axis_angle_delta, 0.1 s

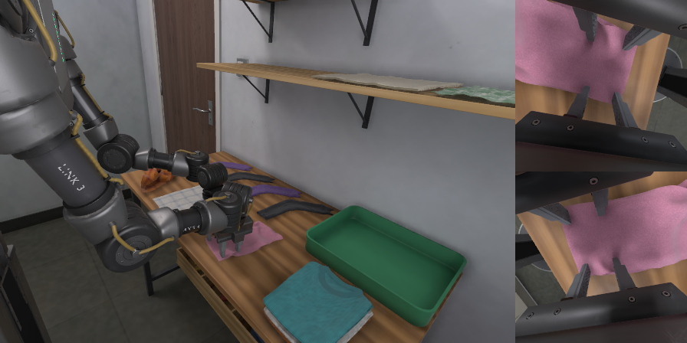R 462 -60 15, 0 15 -99, 100 2 0, 41. L 452 30 15, 0 -11 -99, -100 -2 0, 42. Base. Camera 183 -663 585, 47 78 -41, 87 -49 5

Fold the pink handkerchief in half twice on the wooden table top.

right position: 0.0 0.0 -0.2; gripper: 3.7
left position: 0.0 0.0 -0.2; rotation: 0.00 0.01 1.00 0.5; gripper: 3.8
base: 0.0 0.0 0.0
